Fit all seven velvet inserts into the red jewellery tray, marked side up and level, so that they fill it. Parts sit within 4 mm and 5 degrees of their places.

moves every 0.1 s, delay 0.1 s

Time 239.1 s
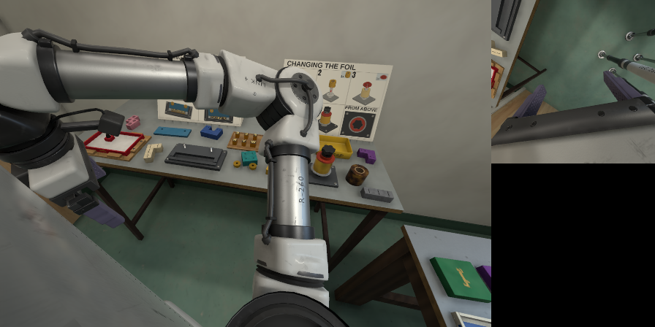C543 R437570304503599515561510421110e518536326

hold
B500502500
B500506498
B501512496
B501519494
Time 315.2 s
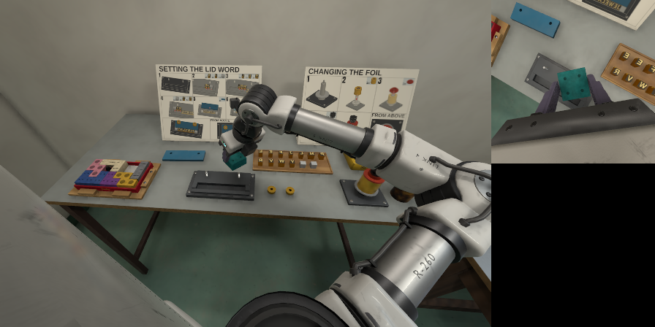C543 R486598363473590535578499563053e580558298

R443500505500485501500
R443500505500485500500
R443500504501485500500
R443500504501485501500
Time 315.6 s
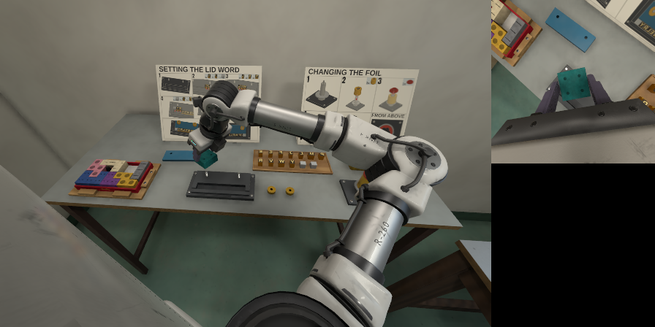C543 R462598365466590528562499578053e565558314

R444499504500485501500
R444499504500485500500
R444500504500485500500
R443500504500485501500
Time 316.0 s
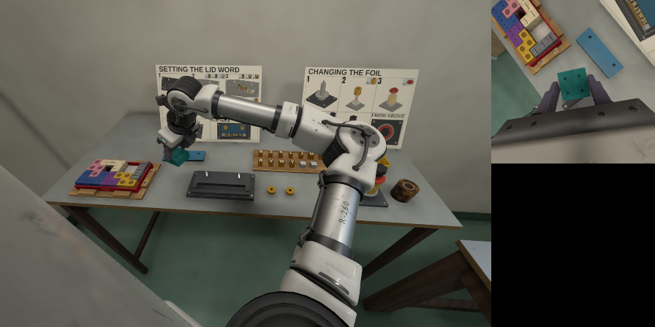C543 R439598367461590520544500590053e547558326

R443500504500485501500
R444500504501485500500
R444501504501485500500
R446504504500485501500
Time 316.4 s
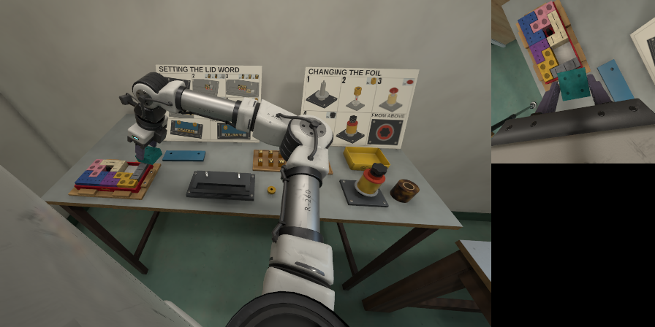C543 R416599368458590511524500597053e526560333

R452510504500487501500
R462517504501490501500
R476521503501494500500
R487522502500496500500
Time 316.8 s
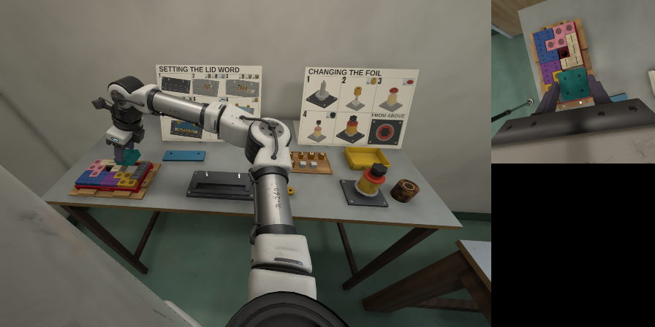C543 R400605370456590504509500600053e510565336

R495515501
hold
hold
hold
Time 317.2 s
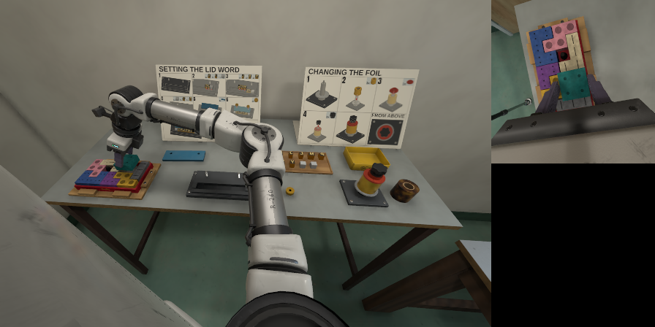C543 R399609370456590503507500600053e509567336

R501501500
R501503500501500500500
R500506500
R500507500
R500507500
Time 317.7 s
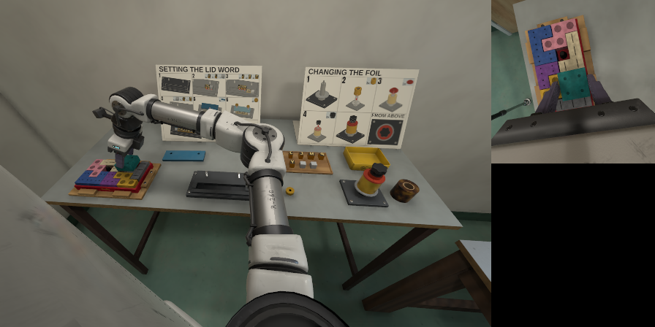C543 R399611370456590504507499600053e510568336

R500507500
R500507500
R500507500
R500507500
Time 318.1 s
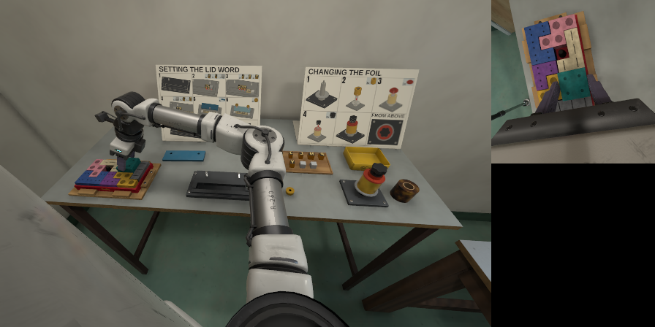C543 R399613370456590504507499600053e510569336

R500507500
hold
hold
hold
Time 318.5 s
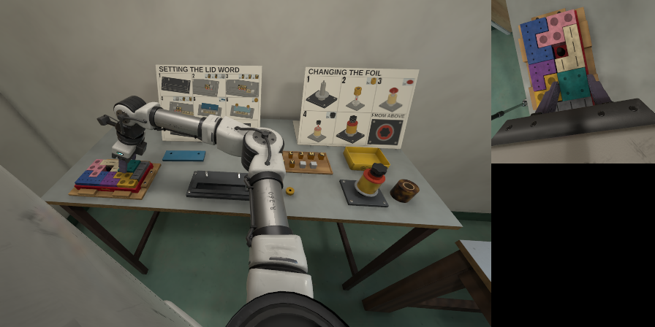C543 R399616370456590504507499600053e510570336

R500500500500500500510
R500500500500500500509
hold
hold
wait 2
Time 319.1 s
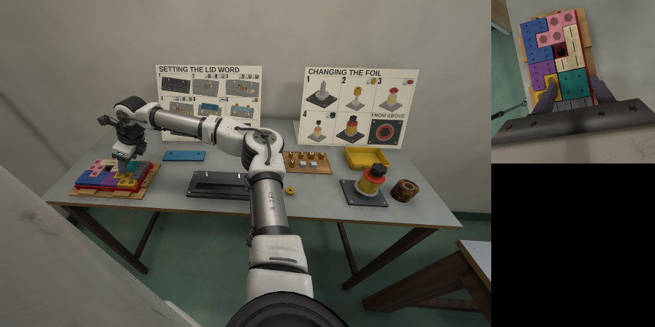C543 R399616370456590504507499600062e510570336

R500499500
R500491500
R500481499500500500540
R502468498500500500540e499488499
R504459496500500500540
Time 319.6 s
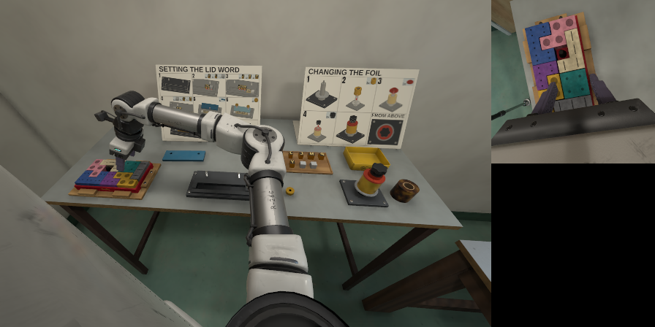C543 R399609369456590504507499600062e510567336

R507454494500500500540
R509454491500500500540
R509461490500500500534
R507472492
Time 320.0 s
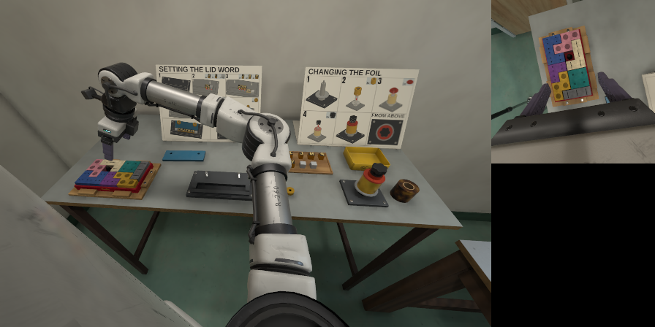C543 R403591367456590504507499600105e512559335

R504486496
R502495499
hold
hold
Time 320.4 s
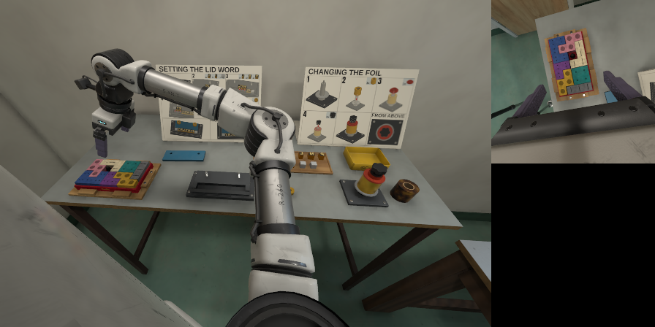C543 R404587365456590504507499600110e513557334

hold
hold
hold
hold
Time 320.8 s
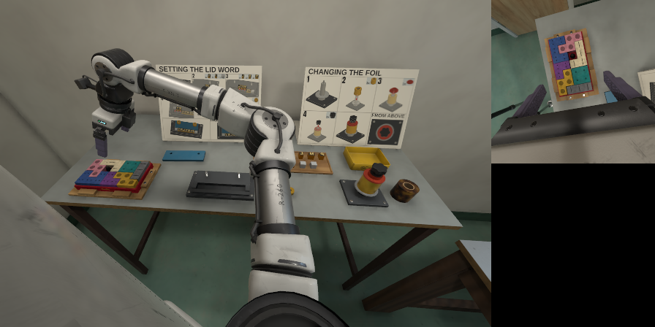C543 R404587365456590504507499600110e512557334

hold
hold
hold
hold
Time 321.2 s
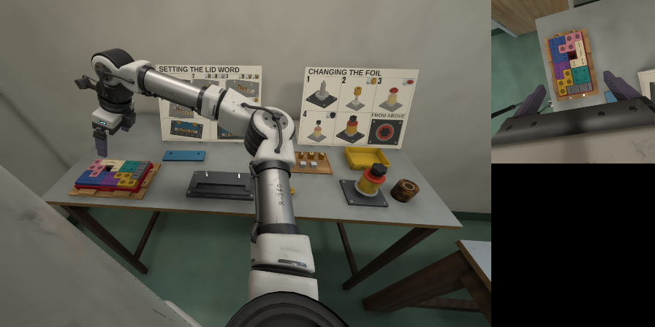C543 R404587366456590504507499600110e512557334

done
